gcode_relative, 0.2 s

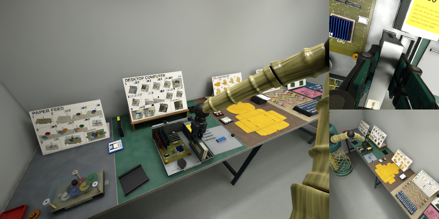R 636 -312 113, 1 -1 -100, 21 -98 1, 25. Base. Head -10 35. Camera 138 -16 726, 81 -14 -58, -17 -98 0

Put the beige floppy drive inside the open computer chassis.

G91 G1 X1.3 Y0.1 Z-8.6 A0.0 B0.4 C0.0 S0.0
